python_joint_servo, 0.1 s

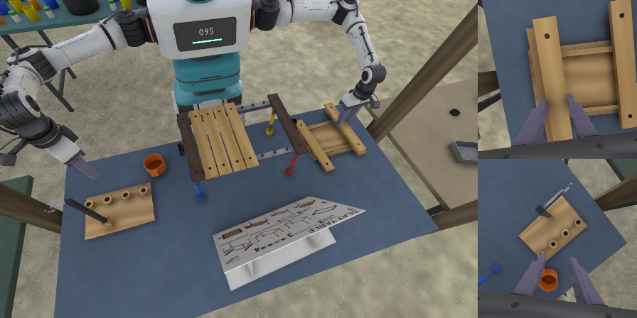R joints 89 64 -71 85 88 -109 68, 474 -433 253, -1 0 -100, -74 -68 1, 46. L joints 74 89 -89 93 88 -75 9, 366 554 70, 1 1 -100, 8 -100 -1, 40. Torso joints 388. Base. Camera 880 -90 854, -48 15 -86, 25 97 3
right.servo_j([1.560, 1.119, -1.239, 1.477, 1.537, -1.902, 1.180])
right.gripper.move(0.046)
left.servo_j([1.286, 1.556, -1.545, 1.621, 1.545, -1.308, 0.152])
left.gripper.move(0.040)
torso.move(0.388)
base.move(0.000, 0.000, 0.000)

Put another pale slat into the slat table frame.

left.servo_j([1.323, 1.559, -1.487, 1.749, 1.536, -1.407, 0.269])
left.gripper.move(0.033)
